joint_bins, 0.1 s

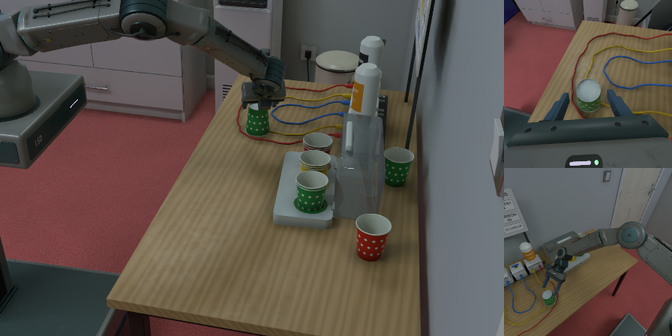R joints 3 71 36 69 16 50 73, 628 321 100, -21 68 -70, 95 30 2, 72. Torso joints 550. Base. Camera 857 -1207 856, -13 84 -53, 99 17 2

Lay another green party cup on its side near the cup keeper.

126 132 127 126 128 126 127 160 128 128 128 128
